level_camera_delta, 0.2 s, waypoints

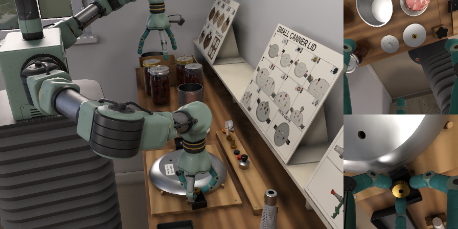R 34 641 828, 0 100 0, 69 0 -72, 31, tips 0 -24 133, 21 12 132, -20 12 132. L -65 374 1376, 0 100 0, 29 0 -96, 142, tips 0 82 147, 71 -41 147, -71 -41 147. Base. Camera 673, -2 43 90, 100 5 0

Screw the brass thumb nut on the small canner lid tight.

R500499500500421500499t500500499i499500500m500500500 L500500500500500500500 B500500500
